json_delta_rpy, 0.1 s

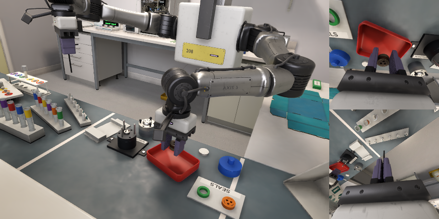R 602 -270 239, 0 0 -100, -44 -90 0, 3. L 636 156 58, 0 0 -100, -5 -100 0, 29. Base. Camera 1070 363 414, -78 -43 -46, -51 86 6

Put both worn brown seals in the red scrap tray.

{"right": {"grip": 0.00}, "left": {"position": {"x": 0.1, "y": 0.2, "z": -9.0}, "grip": 0.00}}
